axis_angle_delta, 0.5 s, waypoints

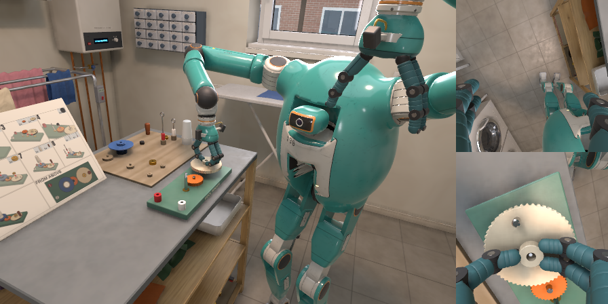R 335 -252 60, 0 3 -100, -12 99 3, 19, tips 0 -21 129, 12 15 131, -12 15 131. L 395 279 404, 0 0 -100, 0 -100 0, 126, tips 0 75 145, 12 -74 147, -12 -74 147. Base. Camera 899 482 540, -61 -67 -42, -76 65 5

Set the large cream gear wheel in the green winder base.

right position: 0.1 -0.1 -1.2; rotation: -0.17 -0.88 -0.45 0.1; gripper: 0.5; thumb: 0.0 0.9 -0.4; index: 0.0 -0.9 -0.6; middle: 0.0 -0.8 -0.4
left position: 0.0 0.0 0.0
base: 0.0 0.0 0.0
